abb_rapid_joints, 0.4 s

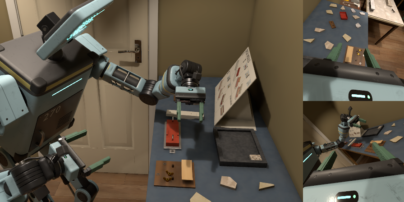R joints 43 49 3 119 -58 61 -25, 455 -222 1088, 27 96 -7, 90 -28 -34, 110. L joints 84 19 -22 86 -107 85 -28, 638 104 1064, 33 -76 -57, -92 -40 0, 68. Torso joints 404. Base. Camera 965 -818 1662, -41 78 -48, 88 47 0
T_ROB_R: MoveAbsJ [43.0,49.2,3.0,119.1,-58.5,61.2,-25.3], vmax, fine, tool0;
T_ROB_R: g_MoveTo 110.0;
T_ROB_L: MoveAbsJ [84.4,19.5,-22.0,86.4,-107.1,85.5,-27.6], vmax, fine, tool0;
T_ROB_L: g_MoveTo 67.8;
Set_torso [404.1];
Set_base [0.0,0.0,0.0];

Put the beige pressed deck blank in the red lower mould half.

T_ROB_R: MoveAbsJ [42.9,49.1,3.0,119.1,-58.5,61.1,-25.4], vmax, fine, tool0;
T_ROB_L: MoveAbsJ [82.3,26.8,-35.1,85.8,-99.8,71.0,-31.6], vmax, fine, tool0;
